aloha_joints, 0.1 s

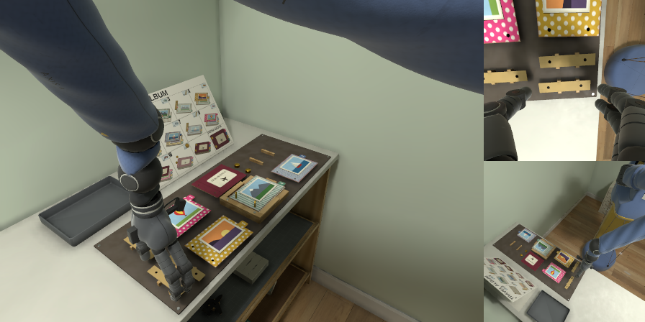R joints 114 -15 143 114 40 5 27, 663 -380 54, -1 1 -100, -89 45 1, 118, tips 0 -71 177, 15 69 178, -15 69 178. Torso joints 746. Base. Camera 358 16 633, 24 -81 -53, -96 -29 0
[1.984, -0.261, 2.499, 1.981, 0.690, 0.094, 0.477, 0.77, 0.000, -0.071, 0.177, 0.015, 0.069, 0.178, -0.015, 0.069, 0.178, 0.746, 0.000, 0.000, 0.000]

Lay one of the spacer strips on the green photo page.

[1.968, -0.260, 2.503, 1.972, 0.686, 0.086, 0.483, 0.77, 0.000, -0.071, 0.177, 0.015, 0.070, 0.178, -0.015, 0.070, 0.178, 0.746, 0.000, 0.000, 0.000]
